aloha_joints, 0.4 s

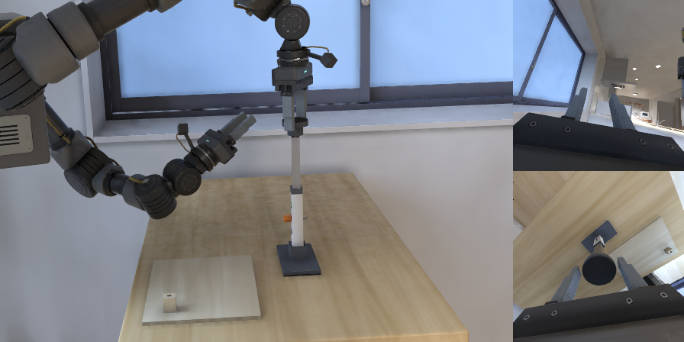R joints 121 4 -138 68 -58 44 -163, 644 -168 1066, 1 0 -100, -70 -71 0, 67. L joints 32 6 -69 82 72 6 -168, 627 76 1034, 82 3 58, 4 -100 0, 41. Torso joints 737. Base. Camera -36 -1617 1367, 36 90 -25, 92 -38 -3
[0.550, 0.100, -1.205, 1.439, 1.253, 0.105, -2.930, 0.37, 2.104, 0.076, -2.407, 1.181, -1.018, 0.769, -2.840, 0.61, 0.737, 0.000, 0.000, 0.000]

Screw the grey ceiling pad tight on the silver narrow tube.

[0.550, 0.100, -1.205, 1.439, 1.253, 0.105, -2.930, 0.37, 2.103, 0.078, -2.405, 1.182, -1.018, 0.767, -2.837, 0.48, 0.737, 0.000, 0.000, 0.000]
